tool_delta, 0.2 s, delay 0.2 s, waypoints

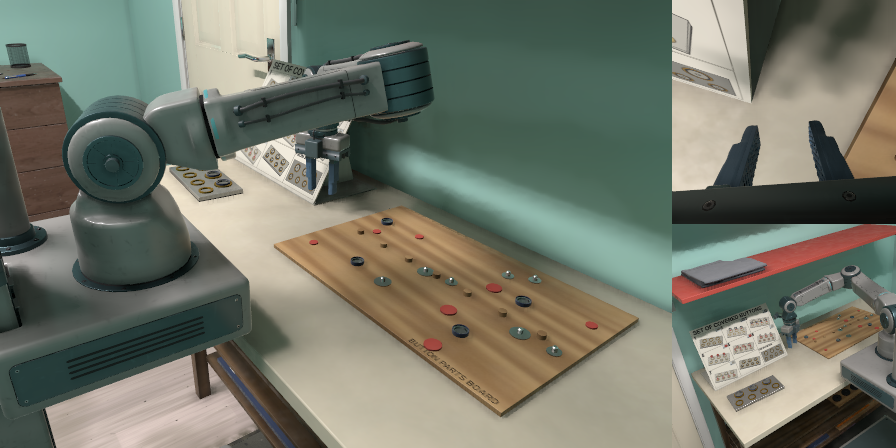R -23 423 1094, 0 100 0, 86 0 -50, 42. Base. Camera 484, 1 43 90, 100 -2 0

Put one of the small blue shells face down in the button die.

R499556500500500505500 B500500500
